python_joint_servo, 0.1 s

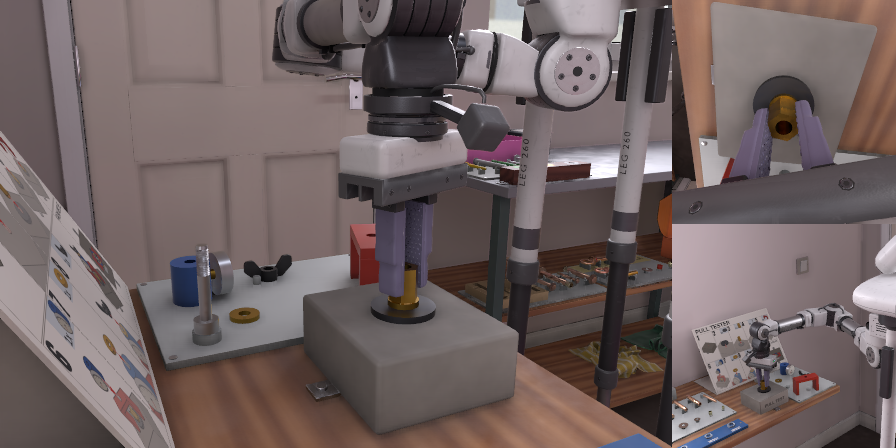R joints 27 96 -86 109 -83 91 -25, 657 221 84, 0 0 -100, 96 29 0, 21. Torso joints 559. Camera 934 617 256, -46 -85 -25, -88 47 0
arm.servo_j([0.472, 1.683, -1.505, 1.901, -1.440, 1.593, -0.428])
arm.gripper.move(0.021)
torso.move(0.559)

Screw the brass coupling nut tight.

arm.servo_j([0.467, 1.697, -1.519, 1.894, -1.427, 1.586, 0.074])
arm.gripper.move(0.013)
torso.move(0.560)
